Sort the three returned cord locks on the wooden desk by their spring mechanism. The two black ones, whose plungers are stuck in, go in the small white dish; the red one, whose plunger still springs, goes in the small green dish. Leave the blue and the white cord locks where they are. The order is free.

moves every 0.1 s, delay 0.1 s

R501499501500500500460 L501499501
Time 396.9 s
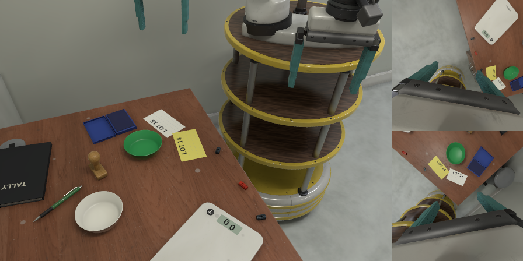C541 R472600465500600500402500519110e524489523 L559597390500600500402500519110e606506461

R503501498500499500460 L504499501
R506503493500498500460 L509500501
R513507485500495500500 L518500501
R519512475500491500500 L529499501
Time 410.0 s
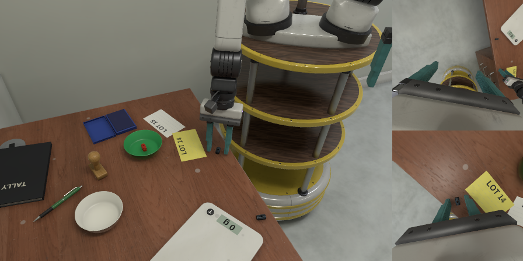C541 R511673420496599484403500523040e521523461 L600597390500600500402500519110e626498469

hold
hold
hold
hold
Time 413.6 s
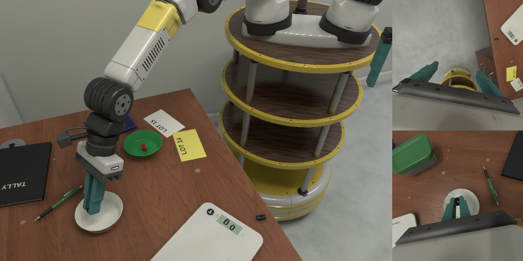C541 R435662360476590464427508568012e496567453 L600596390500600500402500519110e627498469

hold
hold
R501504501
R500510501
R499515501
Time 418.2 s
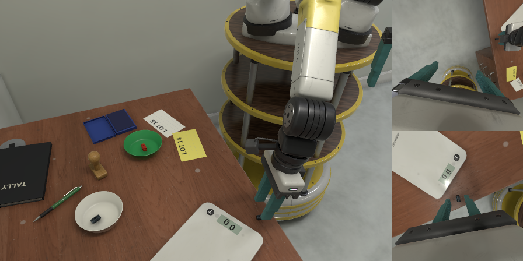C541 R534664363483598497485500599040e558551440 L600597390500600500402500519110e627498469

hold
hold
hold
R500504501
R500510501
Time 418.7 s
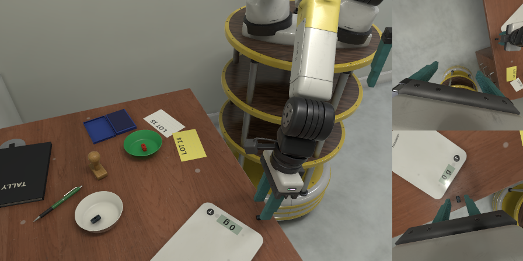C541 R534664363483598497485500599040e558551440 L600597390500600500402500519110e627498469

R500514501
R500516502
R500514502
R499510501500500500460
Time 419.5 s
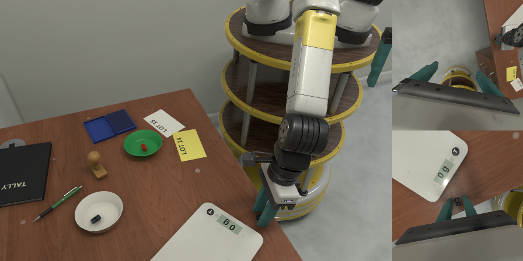C541 R534674363483598497485500599020e558557438 L600597390500600500402500519110e627498469

hold
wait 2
R499493501
R498485501
R494474501500499500500
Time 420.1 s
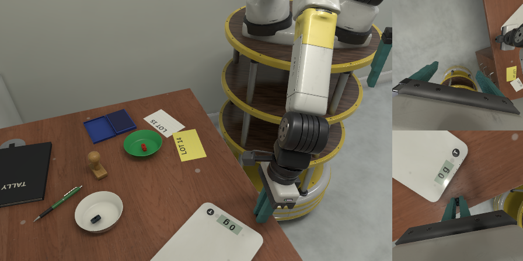C541 R533672363483598497485500599012e558556438 L600597390500600500402500519110e627498469

R487467502500496501500
R472471503499493501500
R458481503499491501500
R449491503499489501500
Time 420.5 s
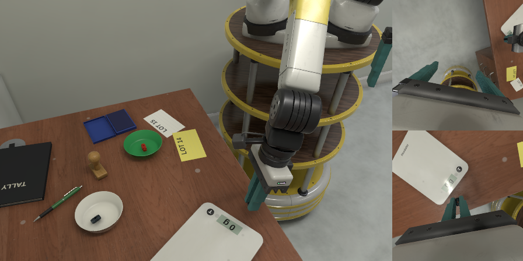C541 R524660364482598495478501598012e554548441 L600597390500600500402500519110e627498469

R449497502498489502500
R449499503498489502500
R448499503498489502500
R448499503498488502500
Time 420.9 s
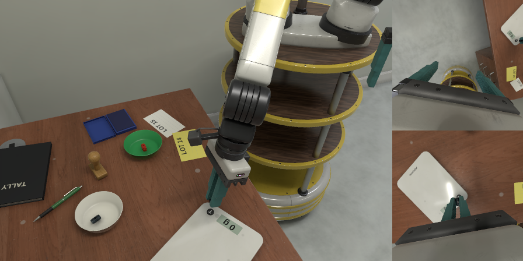C541 R502659364481598490461502592012e540545443 L600597390500600500402500519110e627498469

R449499503498488502500
R449499503498489501500
R448499502498489502500
R449499502498489502500
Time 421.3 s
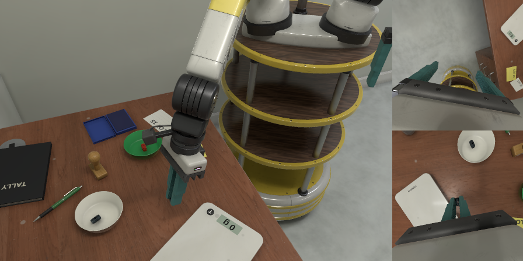C541 R479658365481597484446503584012e525546445 L600597390500600500402500519110e627498469

R450499503497489502500
R449498503497489502500
R449499503498489502500
R454502503499490501500
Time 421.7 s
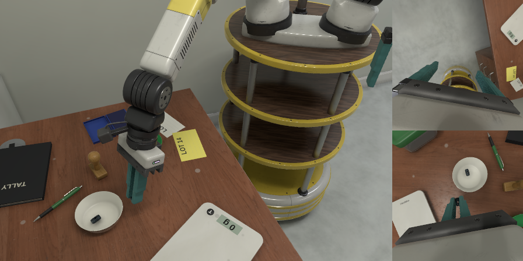C541 R453658366482596477431504572012e505554451 L600596390500600500402500519110e627498469

R460505502498492501500
R473506502498495501500
R486506502
R495503501
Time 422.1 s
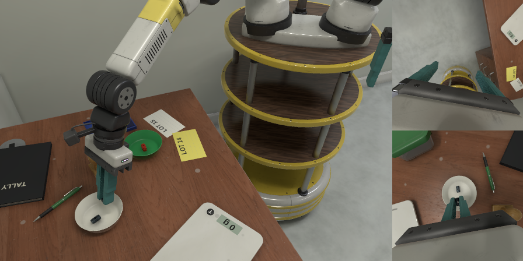C541 R441661367483595474425505566012e497562453 L600596390500600500402500519110e627498469

R499501501
hold
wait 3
R502498501
R503498500
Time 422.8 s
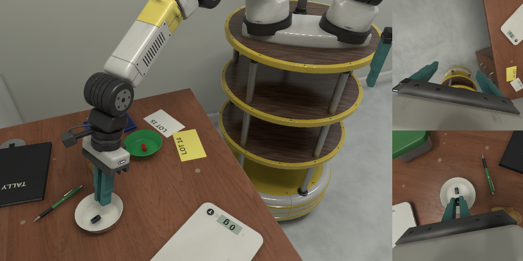C541 R440662366483595474425504566012e497565453 L600596390500600500402500519110e626498469

hold
R502499501
hold
hold
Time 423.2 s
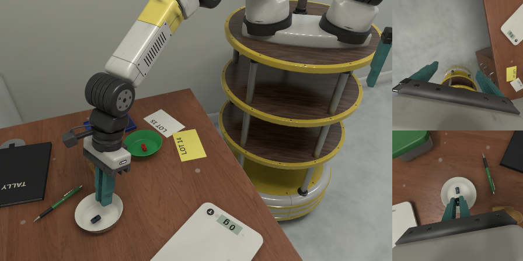C541 R440662366483595474425504566012e497564453 L600597390500600500402500519110e627498469

R500504502
R499510502
R499515502
R500517501
R501516501
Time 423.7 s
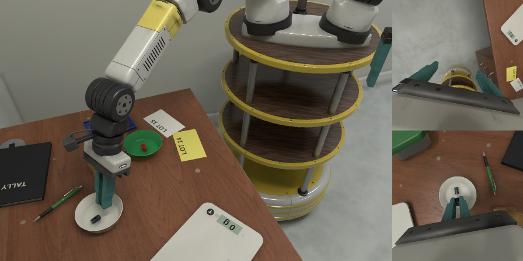C541 R440666366483595474425504566012e496568453 L600596390500600500402500519110e627498469

R501512501500500500516
R501506502
R501501502
R501499501
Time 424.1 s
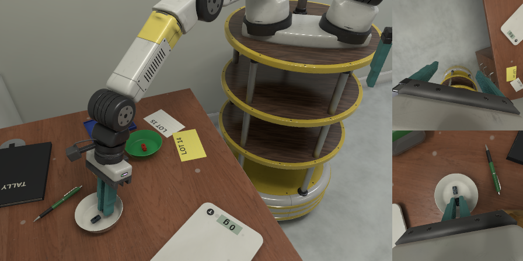C541 R440672366483595474425504566012e496572452 L600597390500600500402500519110e627498469

hold
hold
hold
hold
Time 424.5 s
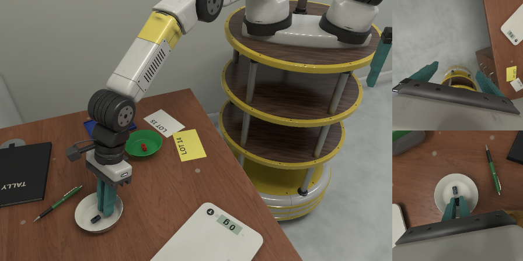C541 R440672366483595474425504566015e496573452 L600596390500600500402500519110e627498469

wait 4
R501499502
hold
hold
hold
R501493502
R501485502500500500540
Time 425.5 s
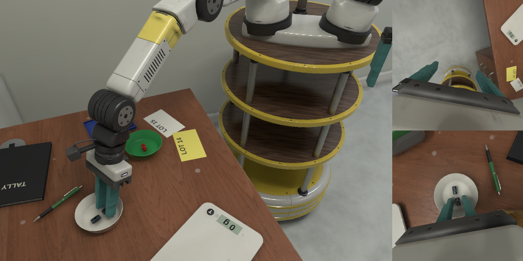C541 R440672367483595474425504566028e496572452 L600596390500600500402500519110e627498469

R502473503500500500540
R504463506500500500540
R507456510500500500540
R510454514500500500540
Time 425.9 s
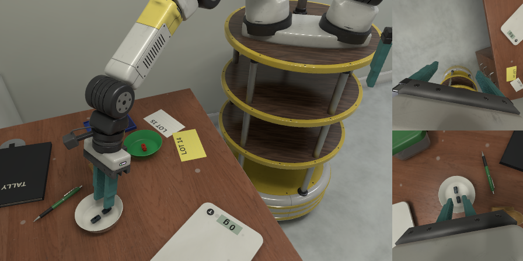C541 R440662368483595474425504566028e497562454 L600597390500600500402500519110e627498469

R512458518500500500540
R513466520501500500540
R511477516501500500540
R508486510500500500540
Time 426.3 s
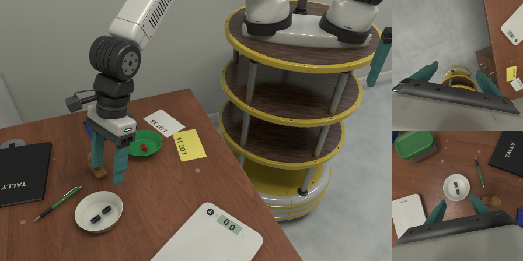C541 R445644375483595474425504566068e500542460 L600596390500600500402500519110e626498469

R504494506500500500540
R502498503500500500521
R501499501
hold
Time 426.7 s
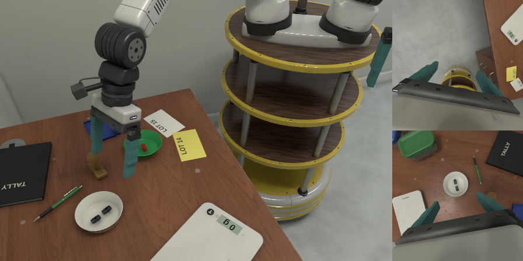C541 R447641377482595474425504566108e501537462 L600597390500600500402500519110e626498469

hold
hold
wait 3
R500499500
hold
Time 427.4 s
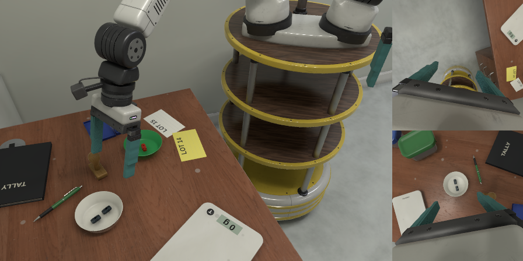C541 R447641377483595474425504566110e501537462 L600596390500600500402500519110e626498469

hold
hold
hold
hold
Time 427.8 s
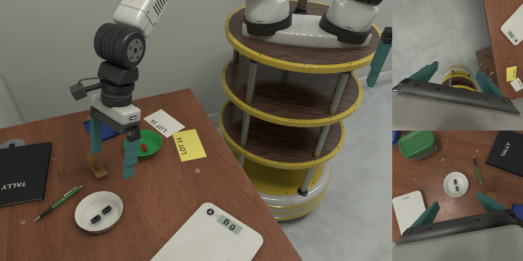C541 R447641377483595474425504566110e501537462 L600596390500600500402500519110e627498469

hold
hold
hold
hold
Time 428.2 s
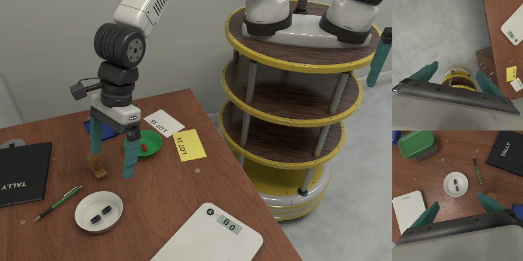C541 R447641377483595474425504566110e501537462 L600596390500600500402500519110e626498469

done
